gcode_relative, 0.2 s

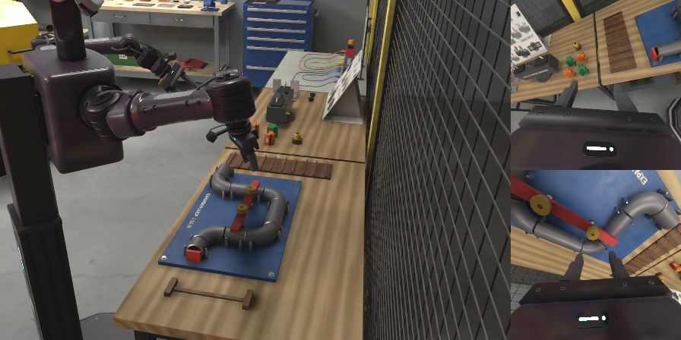R 490 -186 169, 33 3 -94, 11 99 7, 48. L 556 333 237, 66 -39 -64, -73 -54 -42, 67. Base. Camera -247 -1292 818, 50 74 -45, 83 -55 2

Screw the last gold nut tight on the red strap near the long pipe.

T1 G91 G1 X-0.8 Y0.2 Z19.3 A0.7 B-8.4 C-0.1 S48.0
T2 G91 G1 X0.4 Y-0.3 Z-0.1
